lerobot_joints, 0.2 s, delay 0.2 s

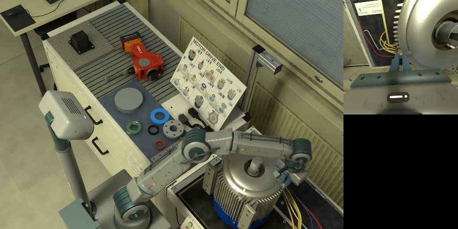R joints 15 38 -38 60 22 88 134, 553 -335 350, -1 -1 -100, 2 100 -1, 9. Torso joints 597. Base. Camera -273 -620 1798, 38 45 -81, 78 -63 2
{"j1.pos": 14.6, "j2.pos": 38.1, "j3.pos": -37.9, "j4.pos": 59.9, "j5.pos": 21.6, "j6.pos": 88.4, "j7.pos": 134.4, "grip.pos": 8, "t1.pos": 596.7, "forward.pos": 0.0, "left.pos": 0.0, "turn_left.pos": 0.0}

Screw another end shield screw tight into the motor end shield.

{"j1.pos": 14.3, "j2.pos": 37.9, "j3.pos": -38.3, "j4.pos": 60.2, "j5.pos": 22.1, "j6.pos": 88.0, "j7.pos": 137.1, "grip.pos": 0, "t1.pos": 596.7, "forward.pos": 0.0, "left.pos": 0.0, "turn_left.pos": 0.0}
